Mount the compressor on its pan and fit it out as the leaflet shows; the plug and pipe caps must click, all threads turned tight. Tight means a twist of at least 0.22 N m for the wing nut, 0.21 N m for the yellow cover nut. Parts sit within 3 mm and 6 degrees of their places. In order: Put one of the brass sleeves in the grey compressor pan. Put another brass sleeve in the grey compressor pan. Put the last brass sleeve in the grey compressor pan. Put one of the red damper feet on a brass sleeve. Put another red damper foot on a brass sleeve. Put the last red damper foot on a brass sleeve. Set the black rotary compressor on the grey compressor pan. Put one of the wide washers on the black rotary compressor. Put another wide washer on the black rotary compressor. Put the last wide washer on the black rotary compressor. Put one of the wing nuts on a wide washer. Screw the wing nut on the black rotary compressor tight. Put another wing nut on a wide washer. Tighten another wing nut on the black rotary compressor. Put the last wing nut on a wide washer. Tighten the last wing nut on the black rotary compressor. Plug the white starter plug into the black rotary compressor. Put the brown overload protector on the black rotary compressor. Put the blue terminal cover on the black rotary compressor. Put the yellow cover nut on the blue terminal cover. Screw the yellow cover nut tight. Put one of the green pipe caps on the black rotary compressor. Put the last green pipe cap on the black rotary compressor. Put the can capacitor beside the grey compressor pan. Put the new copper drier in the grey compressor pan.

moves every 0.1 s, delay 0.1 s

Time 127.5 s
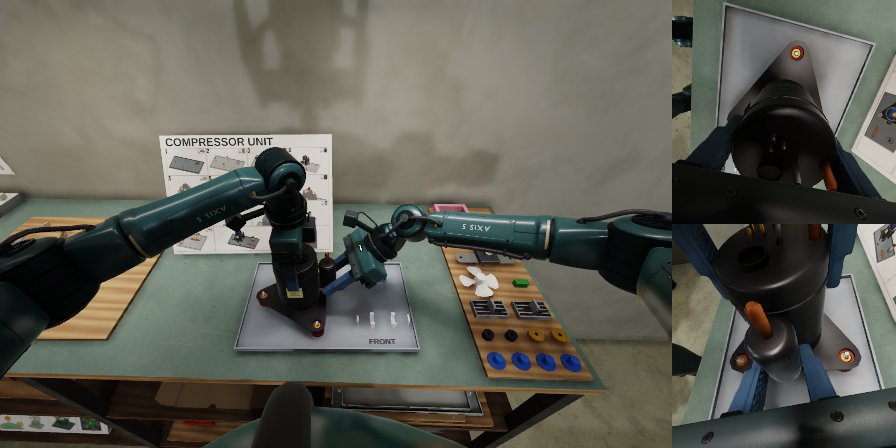C542 R494623335425564486483501599033e596565303 L480612336501600499498501600084e420565292 E492541

R500499500501500498500 L499498499501500499500
R500499500501500498500 L498498500501500499500
hold
L500497500501500500500
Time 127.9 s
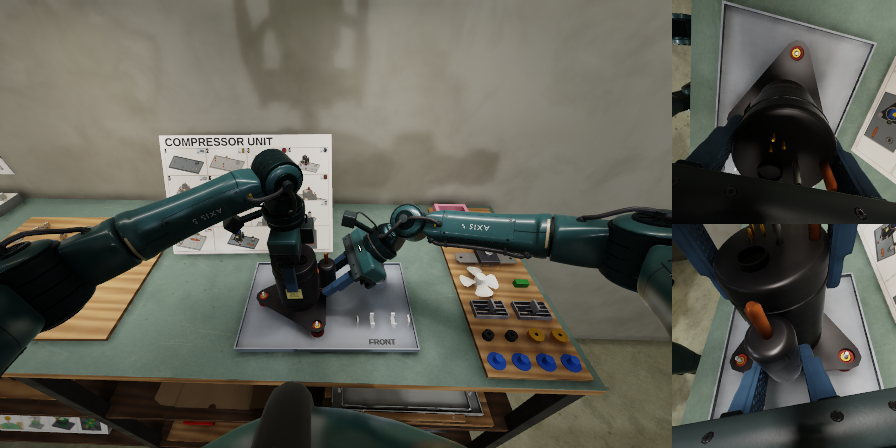C542 R494623335426566486483501598033e595564303 L479612335503600499498501600084e419566291 E492541

hold
hold
hold
hold
R500499500500500500500 L499497499500501500500
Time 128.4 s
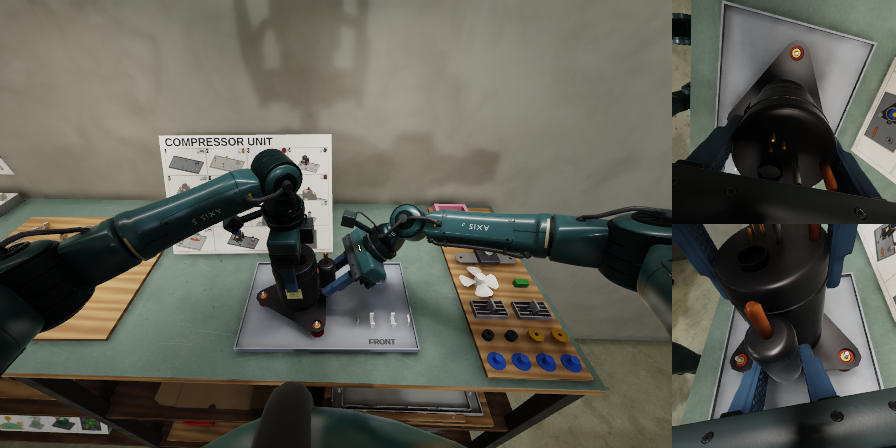C542 R494624335426566487483501598033e595564303 L479612335503600499498501600084e419566291 E492541

L500497500500501501500
R501500500499500501500 L501498500499501501500
R501501500 L501498501498501502500
R501501500498500502500 L501498501
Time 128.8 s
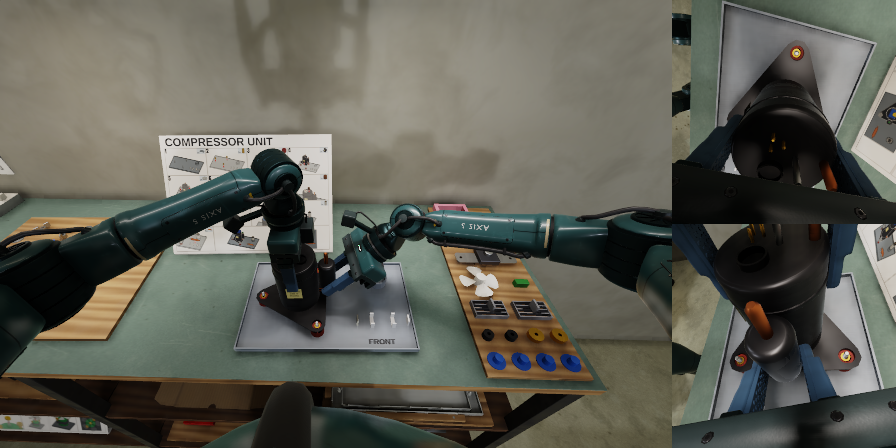C542 R494624335426566486483501599033e595564303 L479612336503600499498501600084e419566291 E492541

L501499501497500502500
R501501500498500501500
hold
hold
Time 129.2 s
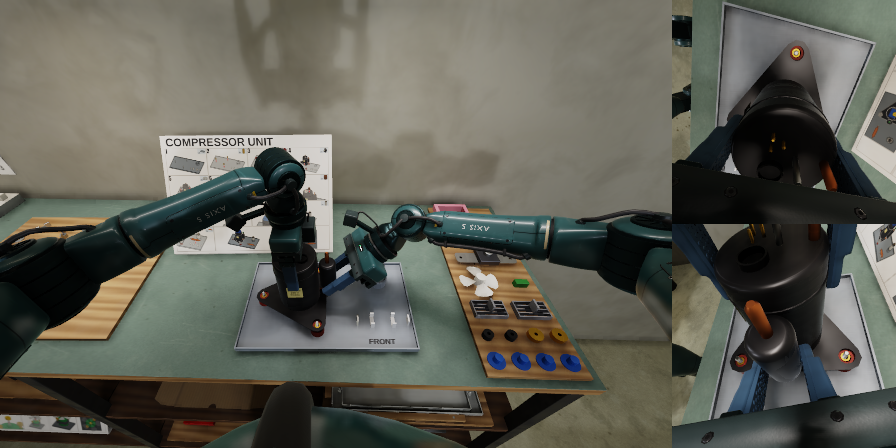C542 R494624335425565486483502599033e595565303 L480612336502600498498502600084e420566292 E492541

R501500500501500501500 L501497499500500502500
R502498500502500502500 L503495499502500503500
R502497500502500502500 L502494499
R501497500 L501494499501500502500
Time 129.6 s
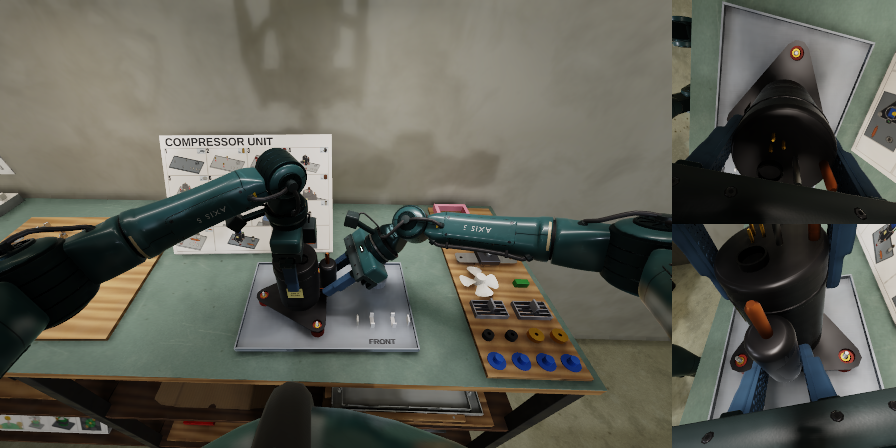C542 R494623335424563487483500599033e596566302 L480612335500600499498501600084e421565292 E492541

L500495500
R500498500 L500496500
R500499500
hold
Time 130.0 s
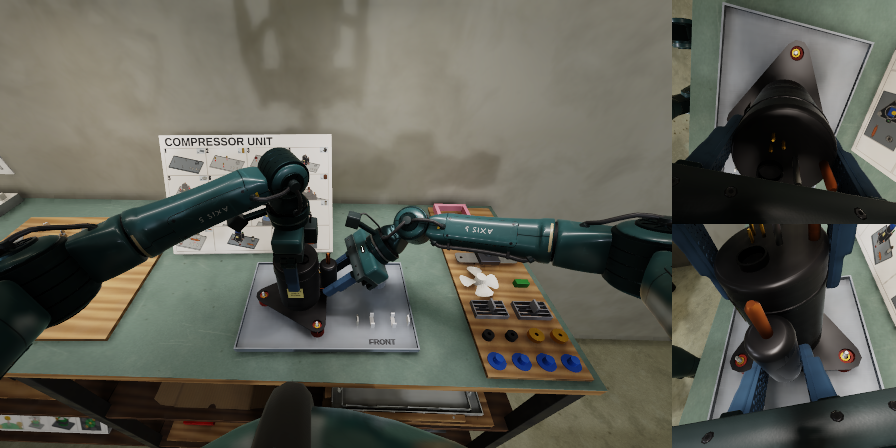C542 R494624335424563487483500599033e596566302 L480612335500600499499501600084e421565292 E492541

hold
R500498500 L499496499
R499498500502500499500 L498496499
L498496499502500500500
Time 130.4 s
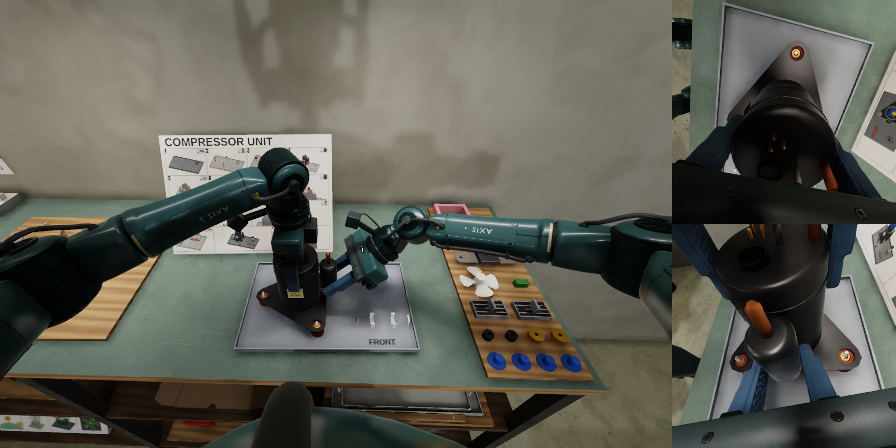C542 R494624335424563487483500599033e596566302 L480612335500600499498501600084e421565292 E492541

R499498500502500498500 L498497499502500499500
R499499500502500498500 L498497499502500499500
R499499500502500498500 L497497499501500499500
hold
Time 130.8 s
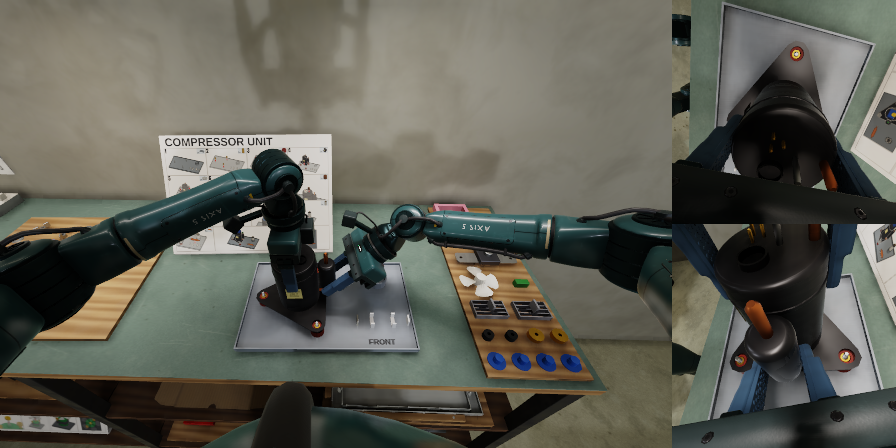C542 R494623335426566487483500598033e595564303 L479612335503600500498500600084e418566291 E492541

L499497500501500500500
hold
R500499501501500499500
hold
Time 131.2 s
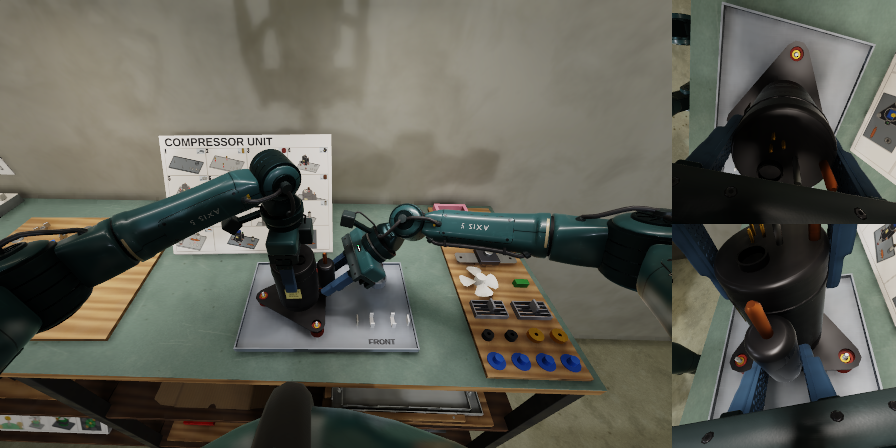C542 R493623335426566487482500598033e595564304 L479612335503600500498500600084e418566291 E492541

hold
R500499499 L499497499500501500500
R500499499500501500500
R500500499501501500500 L500498498501501501500
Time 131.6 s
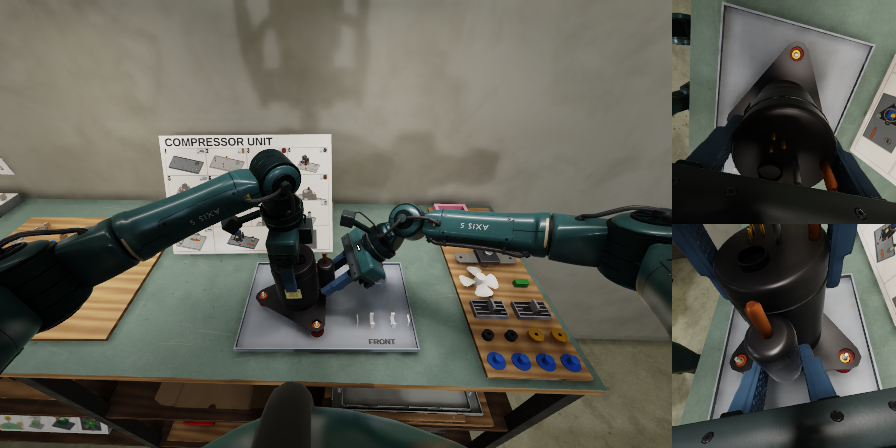C542 R493623335426566487483500599033e595564303 L479612335503600500498500600084e418566291 E492541

R500501499502500501500 L500498497502501501500
R500501498503500501500 L501498497503501502500
R500502498504500502500 L501499496504501502500
hold
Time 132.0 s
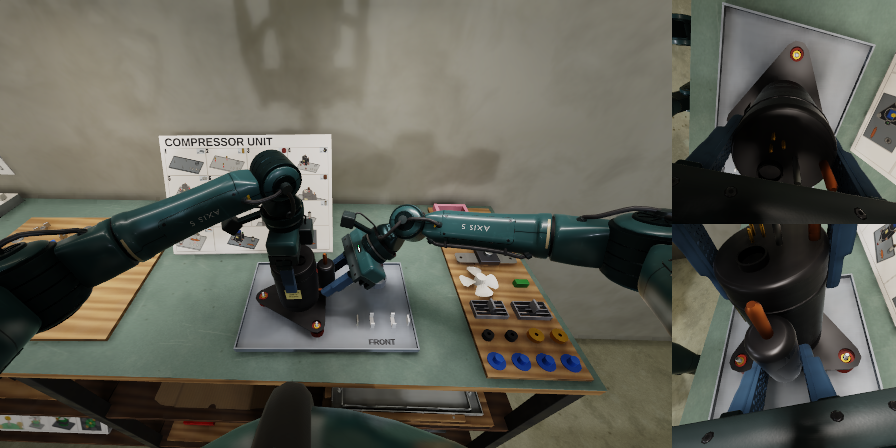C542 R494623334426566488483499599033e596564303 L479612335502600501498499600084e418566290 E492541

R500503499
hold
hold
R500501499501501501500 L501498499501501502500
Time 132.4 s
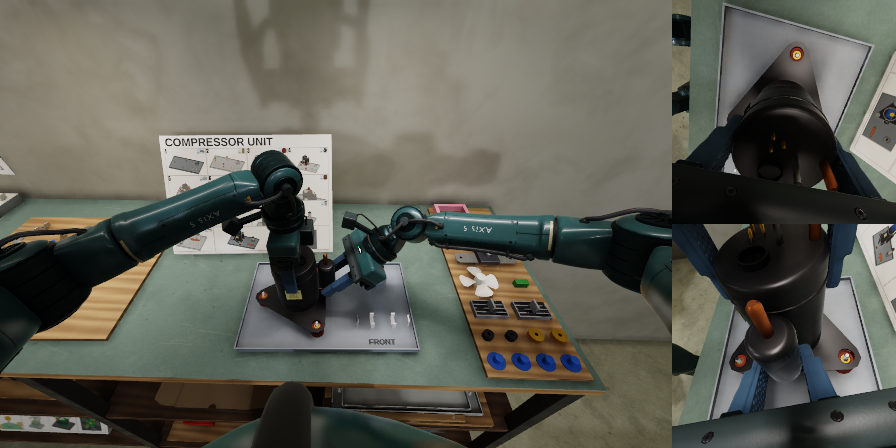C542 R494623334425565488483498598033e596564303 L479612335502600502498498600084e418566290 E492541

R500500499500501501500 L501497499
R501501499500500502500 L502497499501501503500
R501502499501500503500 L502497498501501504500
R501502499502500503500 L502498497503501504500
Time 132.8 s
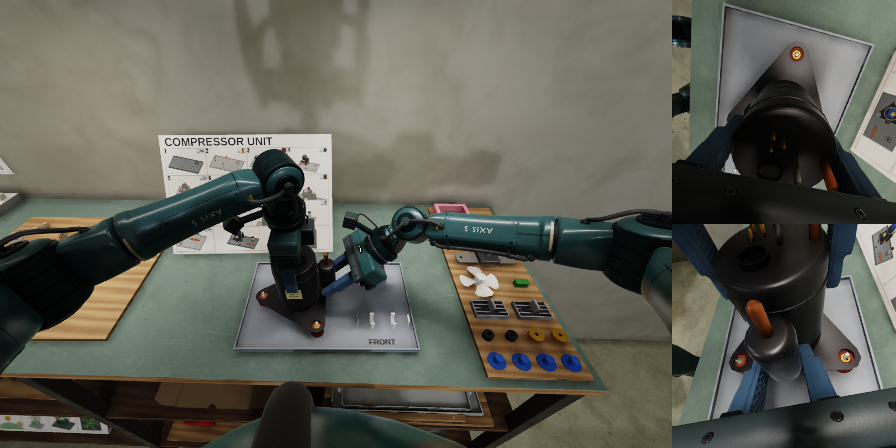C542 R494623334424564488483499599033e597565302 L480612335500600501498499600084e420565291 E492541

R500502498503500502500 L502498496504501503500
R500503498 L501499497
R500503499502501501500
hold
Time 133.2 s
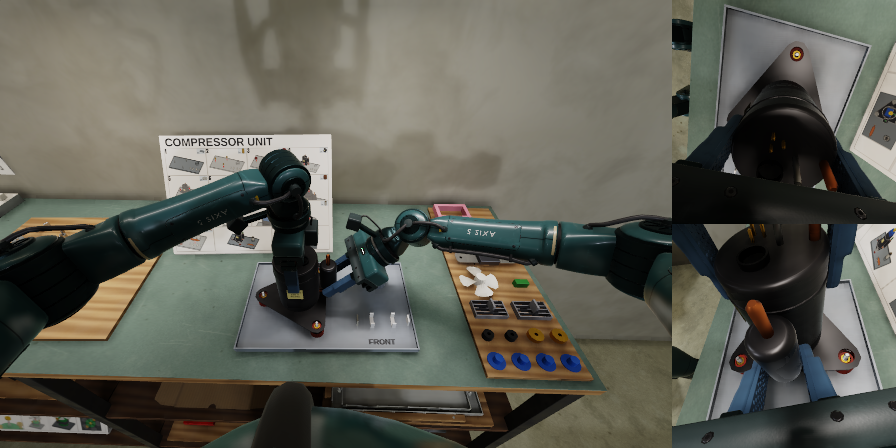C542 R494623334423563489483497599033e597566301 L480612335498600502498498600084e420565292 E492541

hold
R499501500501500500500 L500498499501501501500
R499500500500500499500 L499497500500501500500
L500498499
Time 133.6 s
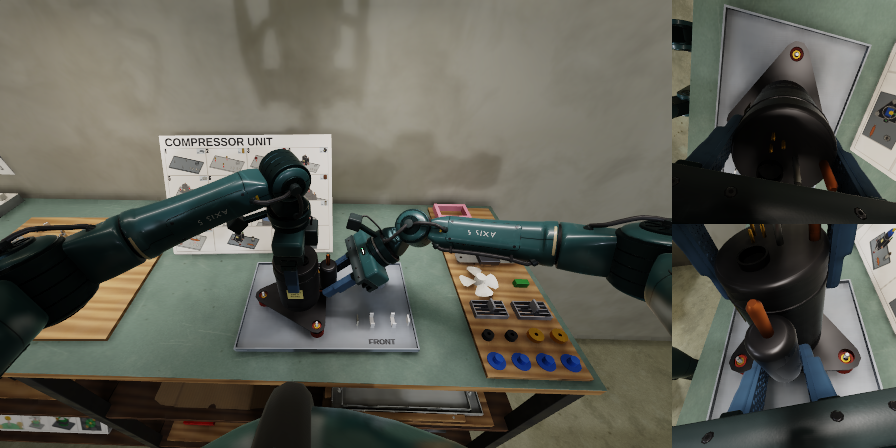C542 R494623334423563489483497599033e597566302 L480612335498600501498499600084e420565291 E492541

R500501499 L500498498
R500502499502500501500 L501498498503501503500
R500503499503500502500 L502499497
L502499497503501502500
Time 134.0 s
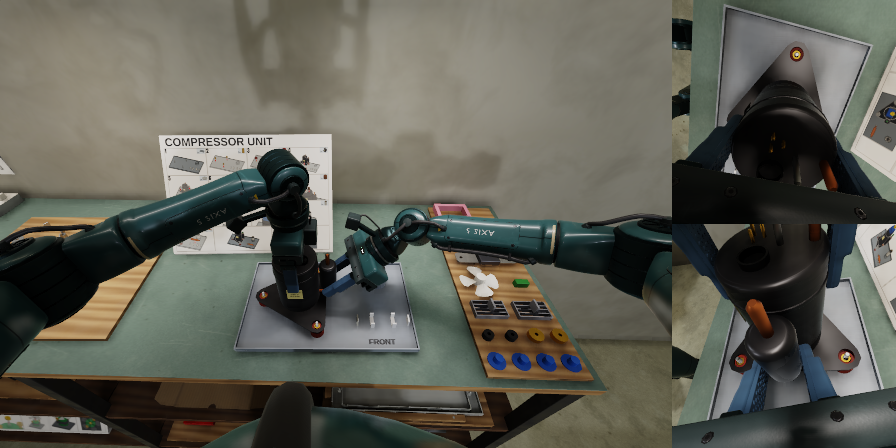C542 R494623334423563489483498599033e597566301 L480612335498600501498499600084e420565292 E492541

R500503499
hold
hold
R500501500501501500500 L500498499501501501500
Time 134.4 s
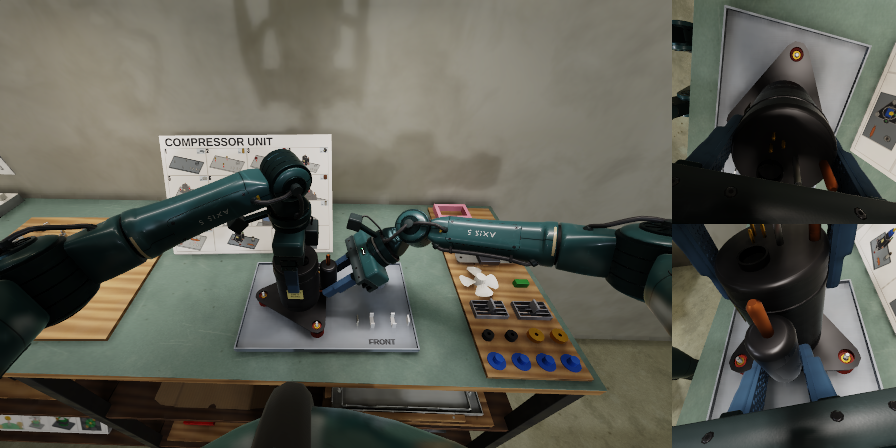C542 R494623334422562489483497599034e597566301 L480612335497600502498498600084e420565292 E492541

R499500500500501499500 L500497500500501500500
R499500500 L500498500
R499501500501500500500 L500498499
R500502499502500501500 L501498498503501502500
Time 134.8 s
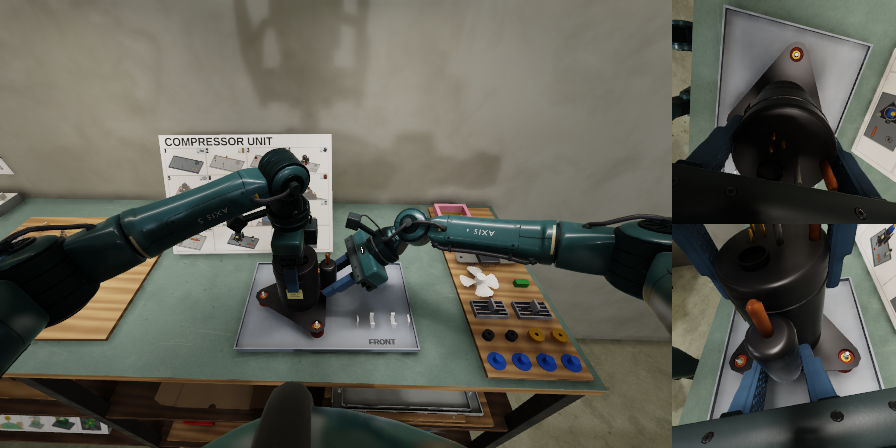C542 R494623334423563488484499599034e597566302 L480612335498600500498500600084e420565292 E492541

R500502499503500502500 L502498497504501502500
L501499497504501502500
R500503499
hold
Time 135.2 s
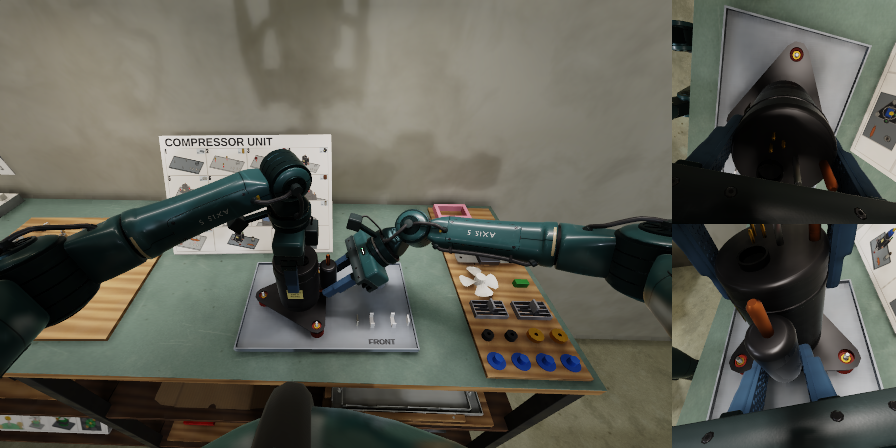C542 R494623334422562489483497599034e597566301 L480612335497600501498498600084e420565292 E492541

R500503500502501500500
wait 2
R499501500501500499500 L500498499501501501500
R499500500500500499500 L499497500500501500500
L499497499
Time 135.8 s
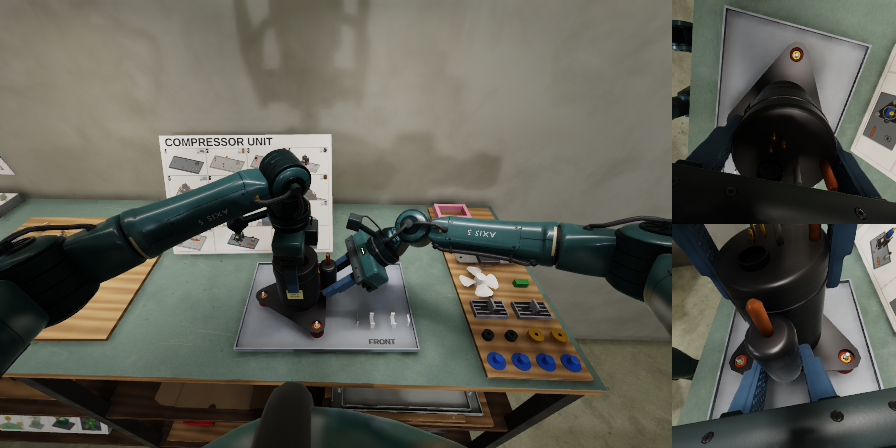C542 R494623334423562489484498599034e597566301 L480612335498600501498499600084e420565292 E492541

R499501499 L500498498502501501500
R500502499503500501500 L501498497503501502500
R500503499503500502500 L502498497504501502500
R500503499
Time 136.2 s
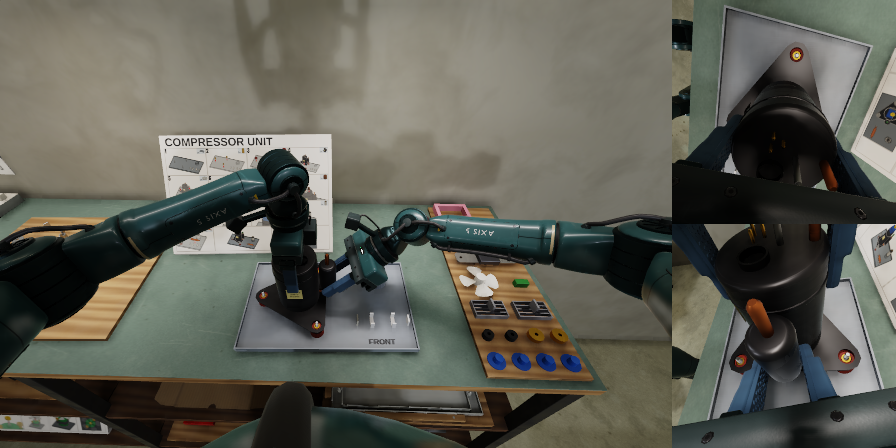C542 R494623334423563489483498599034e597566301 L480612335498600501498499600084e420565292 E492541

hold
L501500498
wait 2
R500501500501501499500 L500498499501501500500
R500500500500501499500 L500497500
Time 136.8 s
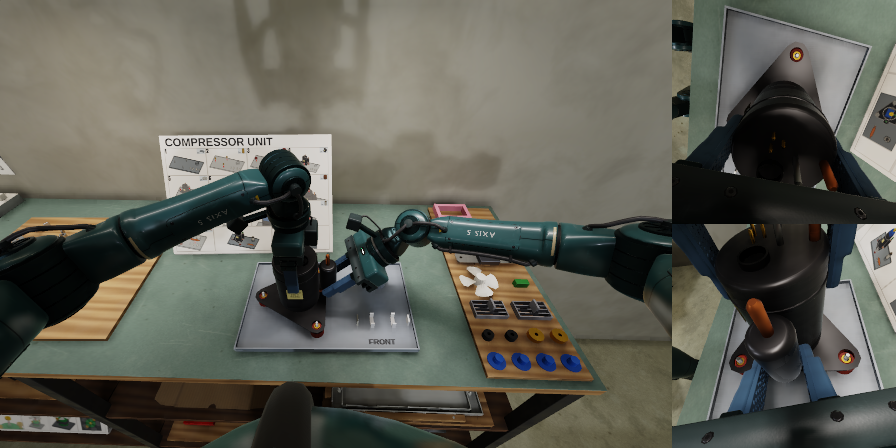C542 R494623334423562489483497599034e597566301 L480612335498600502498498600084e420565292 E492541

L500497499501501500500
R500501499 L501498498
R500502499502500501500 L502498497503501502500
R500503499503500502500
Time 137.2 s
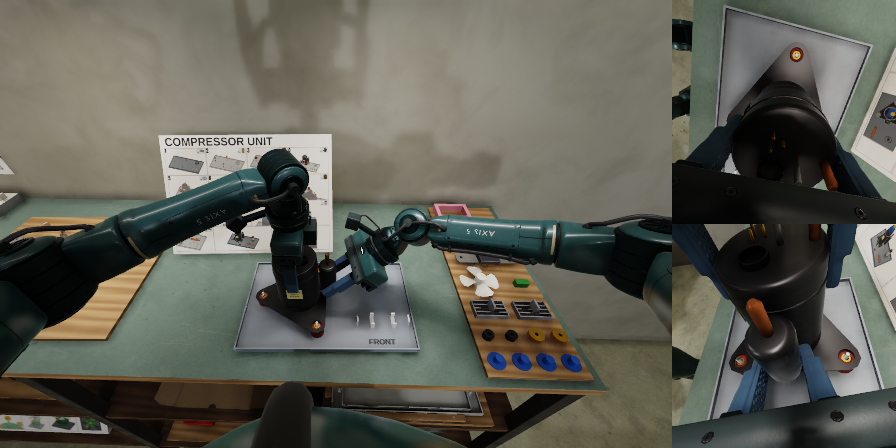C542 R494623334423563489484498599034e597566302 L480612335499600501499499600084e420565291 E492541

L502499497503501502500
R500503499
hold
hold
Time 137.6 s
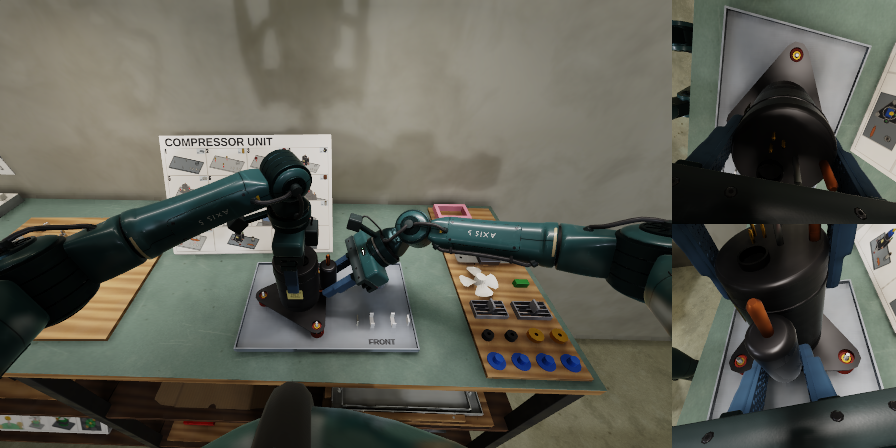C542 R494623334422562489484497599034e597566301 L480612335497600502498498600084e420565292 E492541

R500501499501500499500 L500498498501501500500
R499500499500500499500 L499497499
R499501499500500499500
L501498498
R500502499502500501500 L501498497502501502500
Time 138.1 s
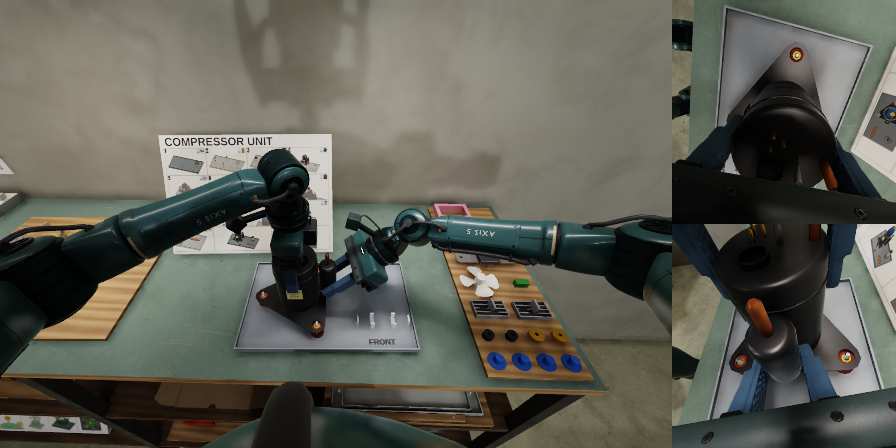C542 R494623334423563488483498599034e597566301 L480612334498600501498499600084e420565291 E492541

R500503498 L502499497503501502500
R500503498503500501500 L502499497503501502500
hold
hold
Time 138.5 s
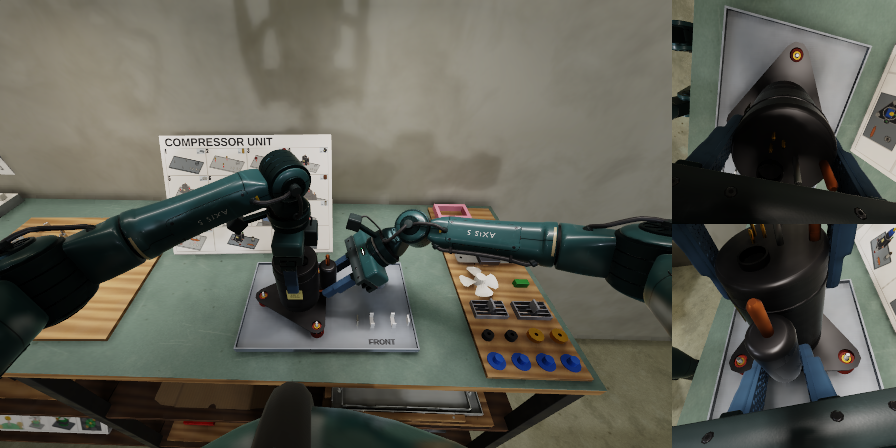C542 R494623334422562489484497599034e597566301 L480612334497600502498498600084e420565292 E492541

hold
R499502499501500499500 L500498498501501500500
R499500500500500498500 L499497499500501500500
R499501500500500499500 L500498499
R500502499
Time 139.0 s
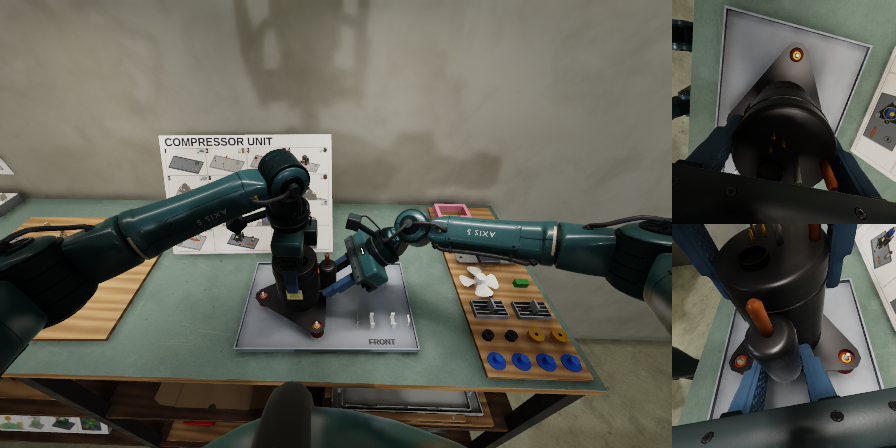C542 R494623334423563488483498599034e597566301 L480612334498600501498499600084e420565291 E492541

R500502499502500501500 L501498497503501502500
R500503498503500501500
L501499497
L501500497503501501500
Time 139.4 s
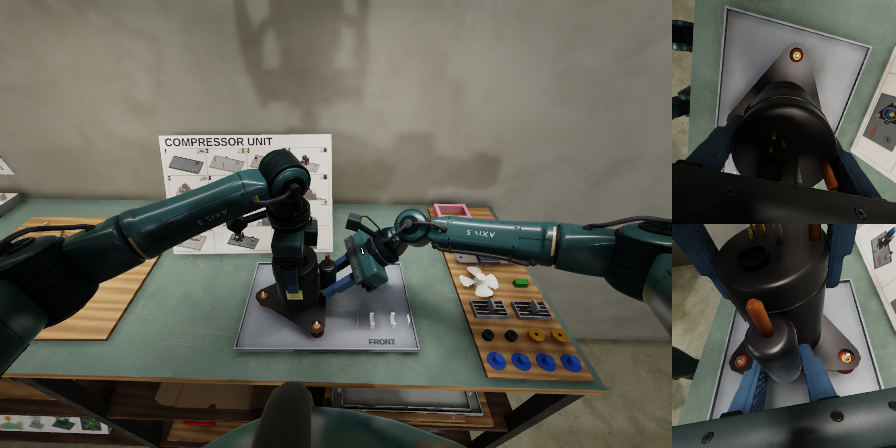C542 R494623334423562489483497599034e597566301 L480612334497600502498498600084e420565292 E492541

hold
L501500498
R500503499 L501499498502501501500
R501500500500500500500 L501497499501501501500
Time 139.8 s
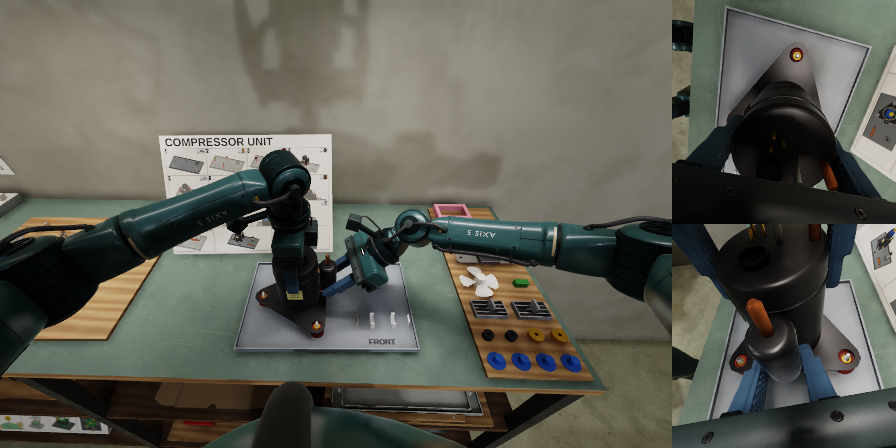C542 R494623334423562489483497599034e597566301 L480612334497600502498498600084e420565292 E492541

R501497500499500500500 L501494499499500500500
R502496499
L501493498500500501500
R501495499500500501500
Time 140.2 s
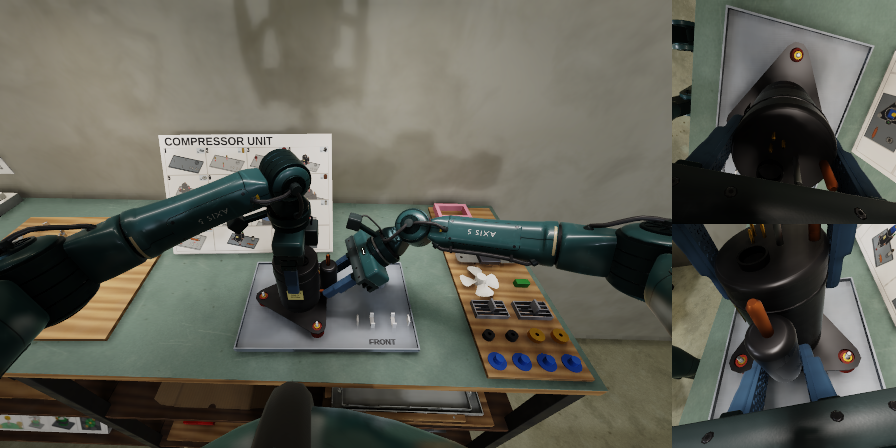C542 R494623334423563488483498599034e597566301 L480612334498600501498499600084e420565291 E492541

hold
hold
hold
R500497500500501501500 L500494499499500501500
R500497500499501501500 L500494500
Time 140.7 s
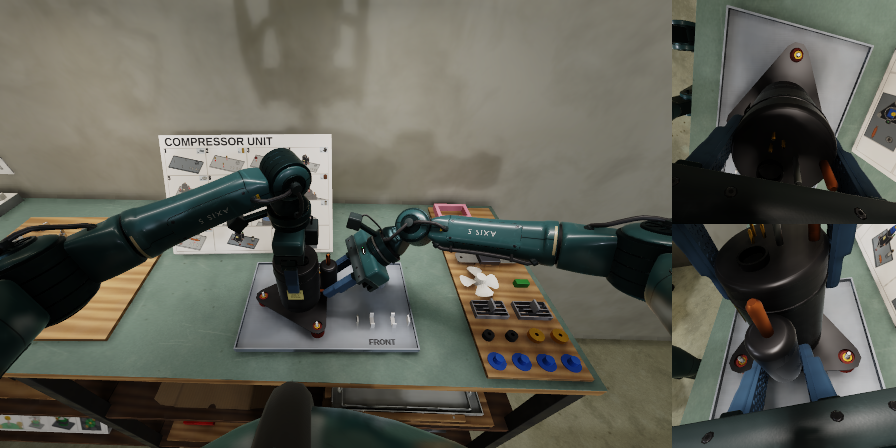C542 R494623334423563488483499599033e597566301 L480611334498600500498500600084e420565291 E492541

R500498500500501502500 L501495499500500502500
R501498500502501502500 L501495498501500502500
R501499499503500502500 L502495497502500502500
R501498499503500502500 L501495497502500502500
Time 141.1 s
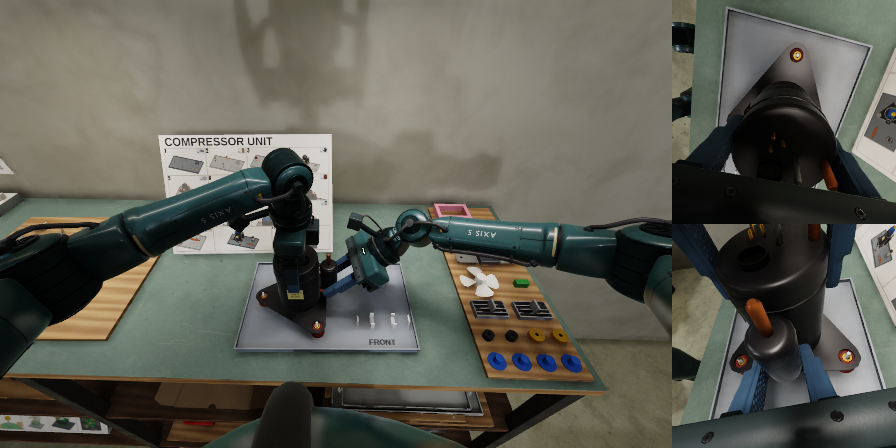C542 R494623334422562488484499599033e598567301 L480612334497600500498500600084e421565292 E492541

L501495497
R501499499 L501496497501500501500
hold
L500496498
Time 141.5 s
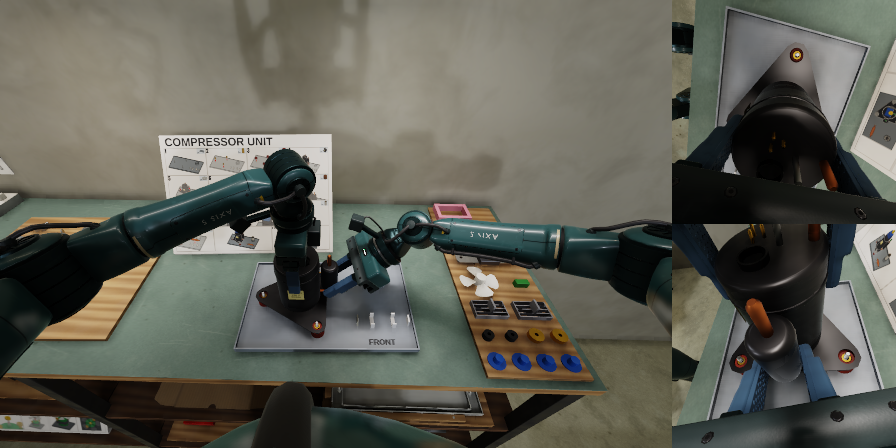C542 R495623334422561489483496599033e598567300 L481612334495600503498497600084e421565292 E492541

hold
R500495500498501500500 L499492500498500500500
R499493501497501499500 L499491502496500499500
R500493501 L499491502
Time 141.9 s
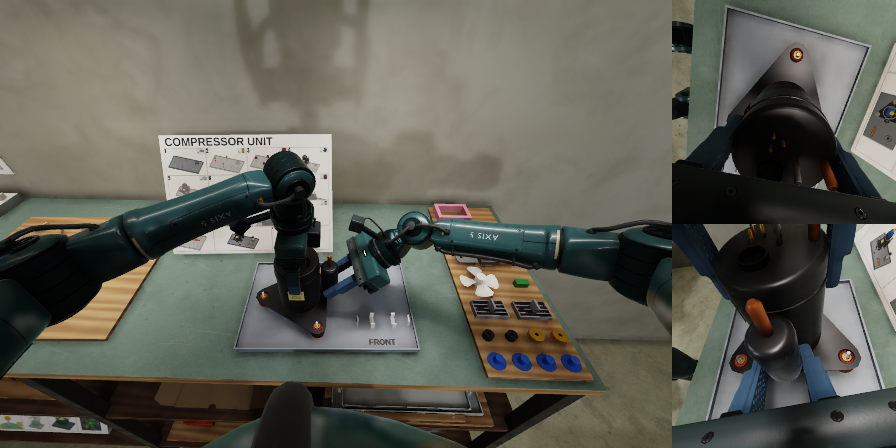C542 R495623334422562488484498599033e597566301 L480611334497600501498499600084e421564292 E492541

R500495500499500500500e499496502
R500497499500500501500e499496502 L500495498
R500499499e499499501 L500496498500500501500
hold
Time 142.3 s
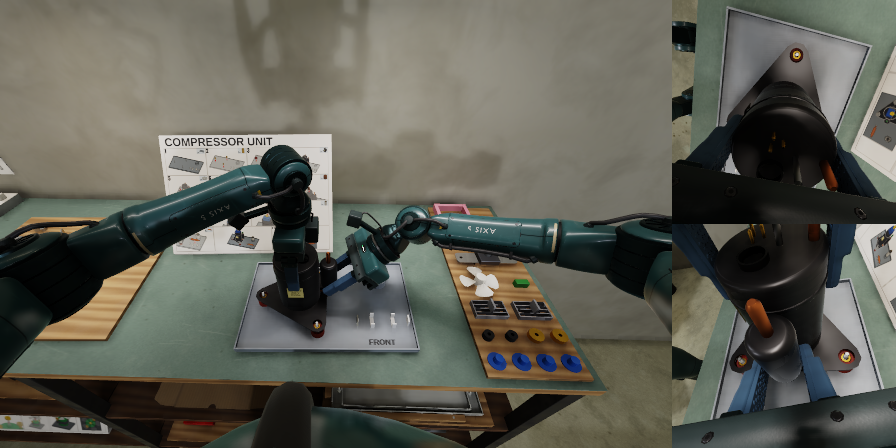C542 R494622334423562487483500599033e597565302 L480611335497600499498501600084e421564292 E492541

hold
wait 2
R501498499 L500495498
R501499498501501501500 L501496497501501501500
R501499498502501502500 L501496497502501502500
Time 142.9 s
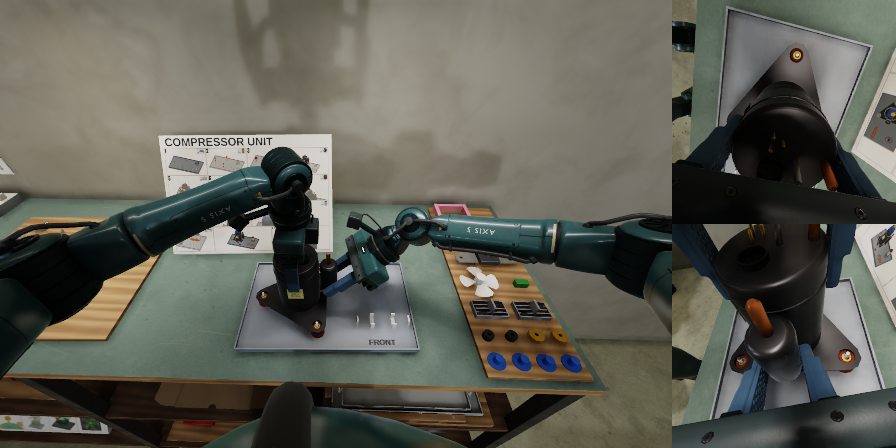C542 R494623334423562487484500599033e597565301 L480612335497600499498501600084e421565292 E492541

R501499498503500503500 L501495496502500502500
L501495496502500502500
R501498499502500502500
hold
